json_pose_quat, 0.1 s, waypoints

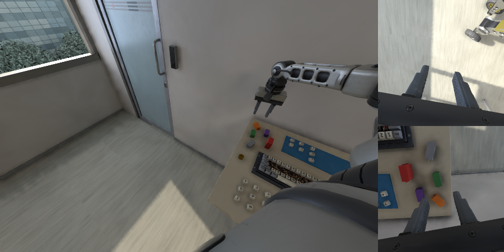R 406 -565 161, 0 0 -100, 78 63 0, 44. L 299 380 259, 0 0 -100, -94 -35 0, 44. Base. Head -25 45. Camera 114 -34 557, 64 -30 -71, -42 -91 0
{"right": {"position": [0.406, -0.565, 0.161], "rotation": [0.001, -0.431, -0.903, -0.001], "gripper": 0.044}, "left": {"position": [0.299, 0.380, 0.259], "rotation": [0.000, 0.821, -0.570, 0.000], "gripper": 0.044}, "base": [0.000, 0.000, 0.000], "head": [-0.435, 0.786]}

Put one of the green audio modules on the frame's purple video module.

{"right": {"position": [0.397, -0.573, 0.113], "rotation": [0.000, -0.417, -0.909, 0.000]}, "left": {"position": [0.299, 0.379, 0.259], "rotation": [0.000, 0.819, -0.574, -0.001]}, "head": [-0.434, 0.785]}
